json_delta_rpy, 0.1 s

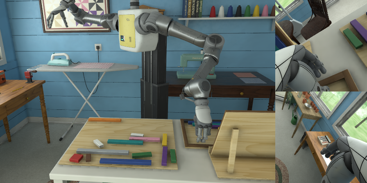R 496 -329 548, 0 0 -100, 100 0 0, 104, tips 9 -10 133, 25 112 135, 7 113 135, -11 113 131. L 192 767 60, -8 -16 -98, -47 -86 18, 29, tips 15 -28 134, 26 -73 135, 7 -73 135, -11 -44 72. Base. Camera 948 1423 604, -51 -80 -31, -84 54 -2

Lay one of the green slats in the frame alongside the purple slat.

{"left": {"position": {"x": 7.9, "y": -0.1, "z": -0.1}, "rotation": {"roll": 0.2, "pitch": -0.2, "yaw": 4.0}}}
